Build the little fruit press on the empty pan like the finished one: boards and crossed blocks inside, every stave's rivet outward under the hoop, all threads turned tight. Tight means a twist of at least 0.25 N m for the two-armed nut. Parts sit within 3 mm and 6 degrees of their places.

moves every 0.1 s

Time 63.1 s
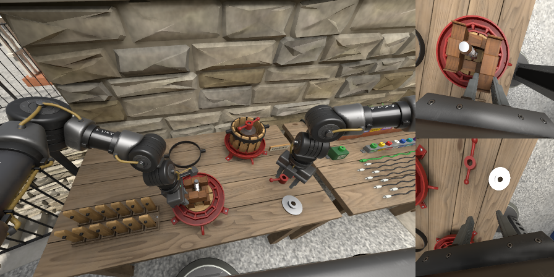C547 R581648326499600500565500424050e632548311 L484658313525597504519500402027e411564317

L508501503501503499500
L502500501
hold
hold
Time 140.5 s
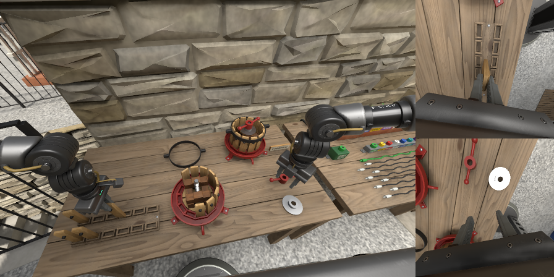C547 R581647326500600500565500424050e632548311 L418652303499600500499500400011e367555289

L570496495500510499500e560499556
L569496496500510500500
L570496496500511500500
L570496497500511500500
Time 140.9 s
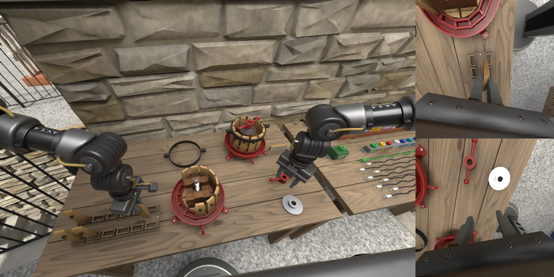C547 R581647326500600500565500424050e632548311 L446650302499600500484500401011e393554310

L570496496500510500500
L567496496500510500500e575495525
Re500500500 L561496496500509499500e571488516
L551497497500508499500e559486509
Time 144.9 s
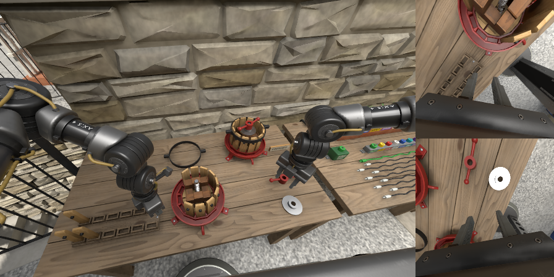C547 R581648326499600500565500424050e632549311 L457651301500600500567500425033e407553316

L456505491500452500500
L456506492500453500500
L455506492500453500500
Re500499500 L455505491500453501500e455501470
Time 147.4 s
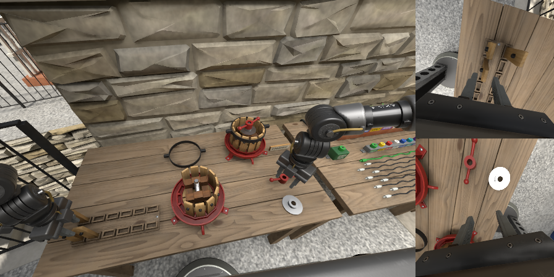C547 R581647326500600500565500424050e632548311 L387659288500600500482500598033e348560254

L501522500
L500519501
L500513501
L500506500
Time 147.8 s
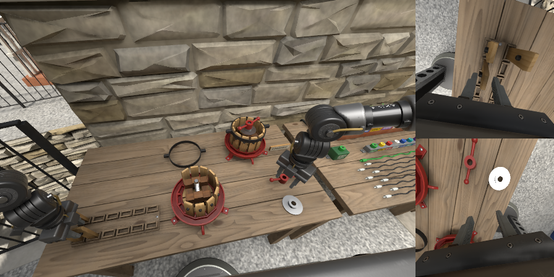C547 R581647326500600500565500424050e632548311 L387668288500600500482500598033e349563256

hold
L500500500
L500500500500500500467
hold
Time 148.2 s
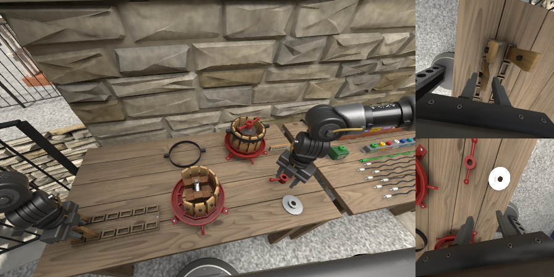C547 R581647326500600500565500424050e632548311 L387668288500600500482500598033e349563256

hold
hold
hold
hold
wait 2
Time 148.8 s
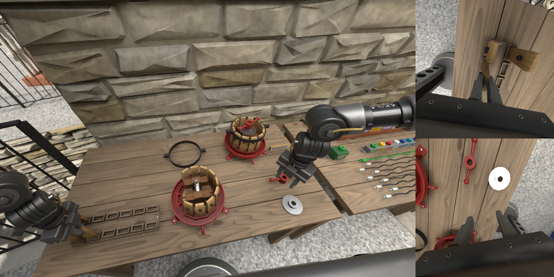C547 R581647326500600500565500424050e632548311 L387668288500600500482500598011e349563256

L500492500
L501481501500501500500
L506466503500504500500e499483499
L513459507500510500500e501479507
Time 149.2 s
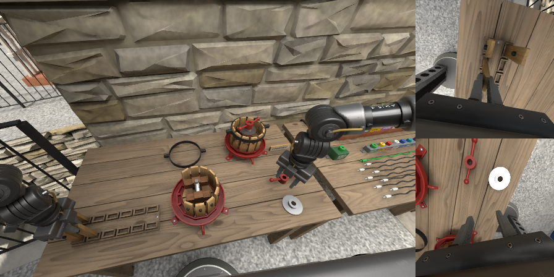C547 R581648326500600500565500424050e632548311 L388661289500600500485500599011e348560255

L530468518500523500500
L547484529500535500500
L558494536499542500500
L560497536499544500500e542496572
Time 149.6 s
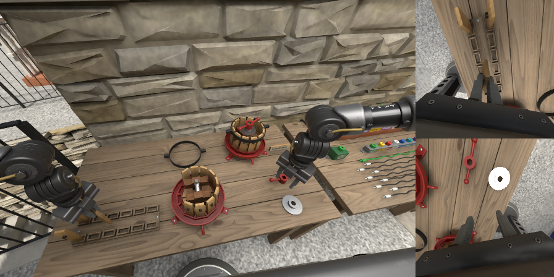C547 R581648326500600500565500424050e632548311 L407653300500600499533501594011e356556273

L559496535500544500500e547494566
L558495534501544500500e550495559
L558495534501544499500e552494552
L558496534500543499500e554496546
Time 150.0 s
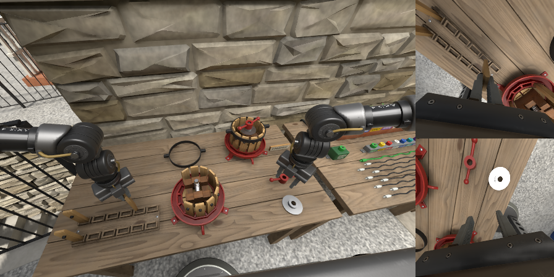C547 R581647326500600500565500424050e632548311 L430651314500600500582500558011e376553298

L558496536500544500500e554497541
L558496535500544500500e557497536
L556496533500542500500e554493530
L553495531501539499500e553493524
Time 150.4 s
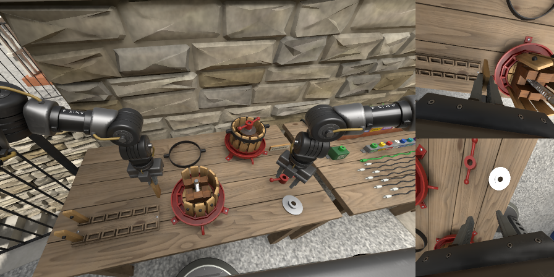C547 R581648326500600500565500424050e632548311 L453649327499600499600501502011e399552313

L544496526501533499500
L534498521500527500500
L523499515500519500500
L514499509500511500500
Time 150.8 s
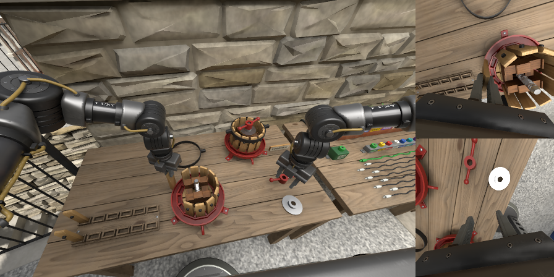C547 R581648326500600500565500424050e632548311 L466649335500600500595500468011e414550318

L507499504501505499500
hold
hold
L499500500500500500500
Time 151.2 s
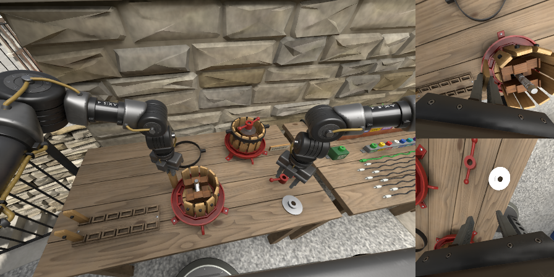C547 R581648326500600500565500424050e632548311 L467649336500600500594500466011e416550319

hold
L500500500
L505500498
L513501494
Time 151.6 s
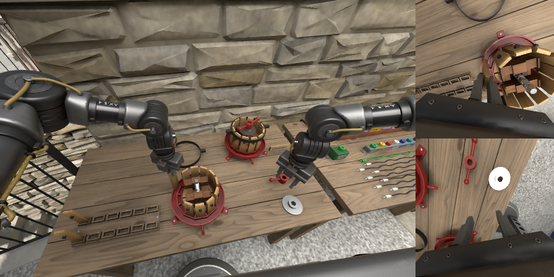C547 R581648326500600500565500424050e632548311 L468649335500600500594500466011e417550319

L517502493
L515504494
L510507496
L504510498
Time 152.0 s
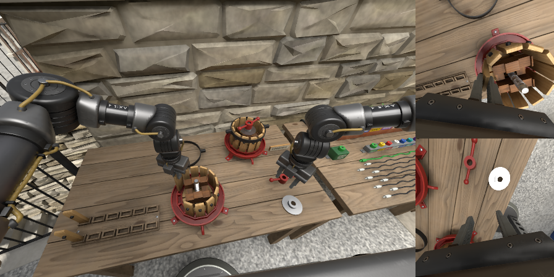C547 R581648326499600500565500424050e632548311 L473651333500600500594500466011e421552320

L500513500
L499514500
L500515500
L500514500
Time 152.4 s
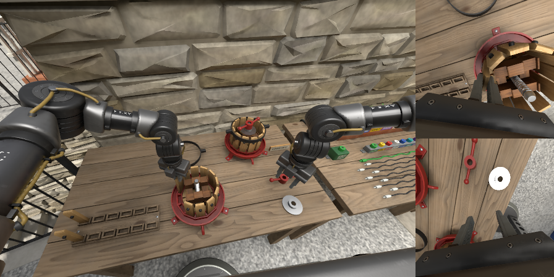C547 R581648326500600500565500424050e632548311 L474656333500600500594500466011e422556320

L500511500
hold
L500501500
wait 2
L500500500500500500513
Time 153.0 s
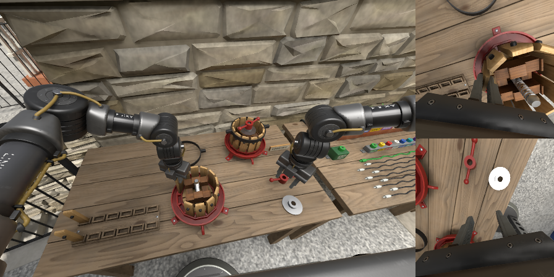C547 R581648326500600500565500424050e632548311 L474659333500600500594500466011e422558321

hold
hold
hold
hold
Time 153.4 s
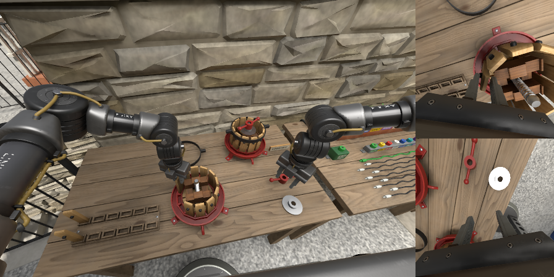C547 R581648326500600500565500424050e632548311 L473659333500600500594500466024e422558320

hold
L500496500
L500488500
L496478499500501500509
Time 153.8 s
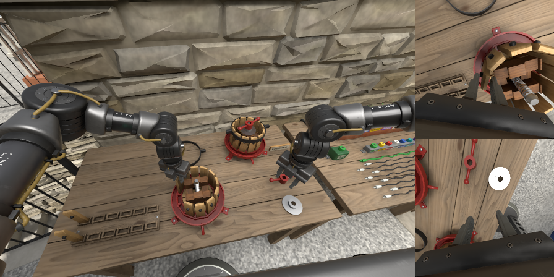C547 R581648326500600500565500424050e632548311 L473657333500600500594500466024e422557320

L489470496500503500500
L473474491500508500500e472476492
L454489486500513500500e458483487
L439502482499517500500
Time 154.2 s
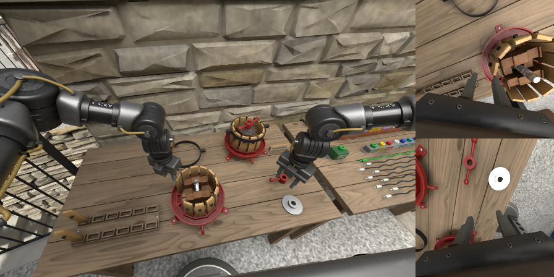C547 R581647326499600500565500424050e632548311 L463647330500600501590500456033e411548318

L434507481499518500500
L435508481499518500500
L436508481500518500500
L437507480500519500500e448500465
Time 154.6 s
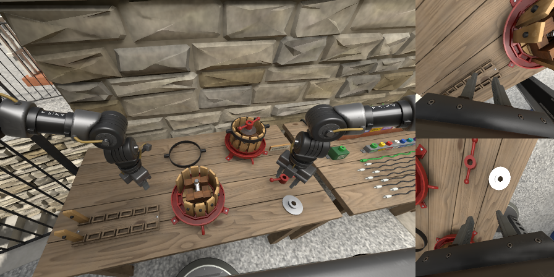C547 R581647326500600500565500424050e632548311 L438650323501600500576500435033e388549307

L437507480500519501500e449504461
L436507481500518501500e449511455
L434508481500518500500e451511450
L436508481500518500500e455511447
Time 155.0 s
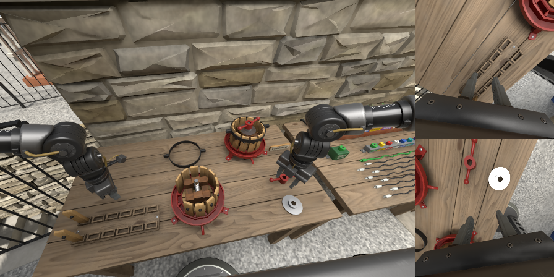C547 R581647326499600500565500424050e632548311 L412653315500600500557500418033e367551289

L436507481500519500500e461511446
L436507480499519501500
L437507482500518500500
L443506483500517500500e478510454
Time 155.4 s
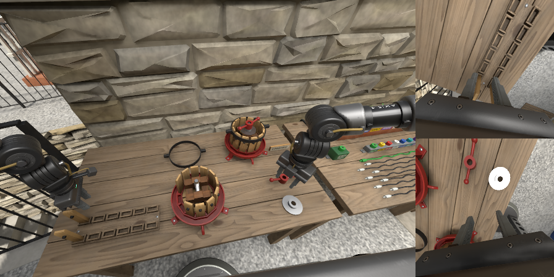C547 R581648326499600500565500424050e632548311 L386656308500600500535500406033e353555268

L451506485500514500500
L463504489500511501500
L475502493500507501500
L487501497500504501500
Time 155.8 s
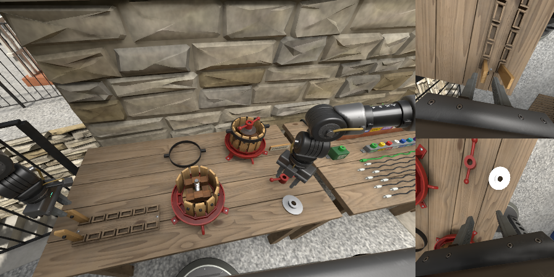C547 R581647326500600500565500424050e632548311 L371658304500600500521500402033e349557256

hold
L499500500500501500500
L500500500
hold
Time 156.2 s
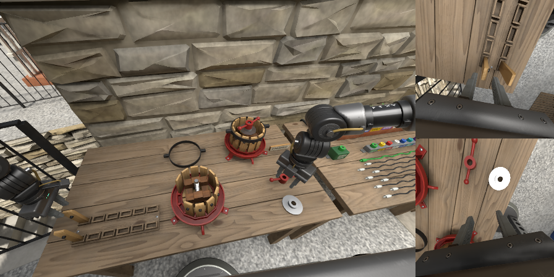C547 R581647326500600500565500424050e632548311 L369658303500600500518500402033e348557255

L500501500
L500506500
L501511500
L501518500500501500500
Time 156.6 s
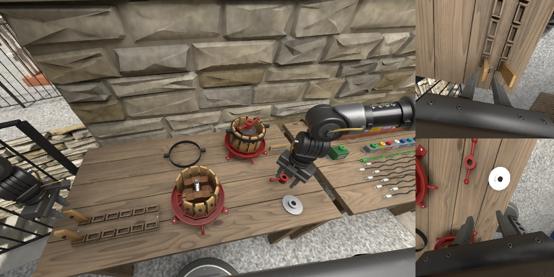C547 R581647326500600500565500424050e632548311 L369660303500600500518500402033e348558256

L501522500
L500520500
L500514500
hold
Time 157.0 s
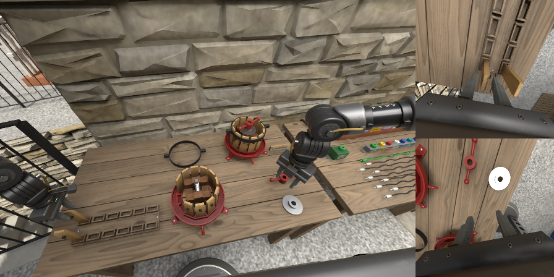C547 R581647326500600500565500424050e632548311 L369668303500600500517500401033e350561258

hold
L500500500
L500500500500501500467
hold
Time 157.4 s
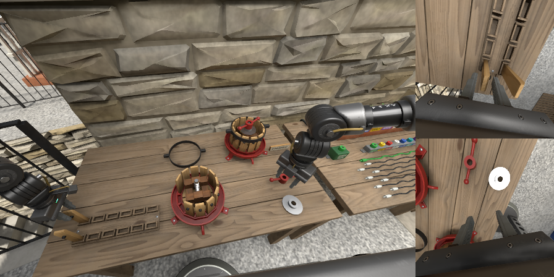C547 R581647326500600500565500424050e632548311 L369668303500600500516500401033e349562258

hold
hold
hold
hold
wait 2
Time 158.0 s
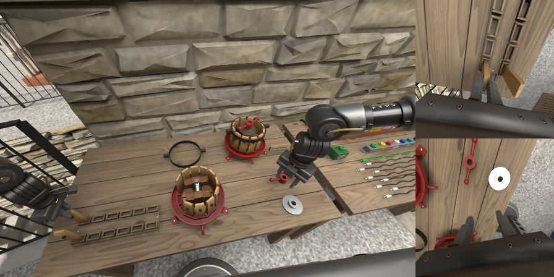C547 R581647326500600500565500424050e632548311 L369668303500600500516500401011e349562258

L500492500
L500483500
L504468500500501500500
L512460501500503500500
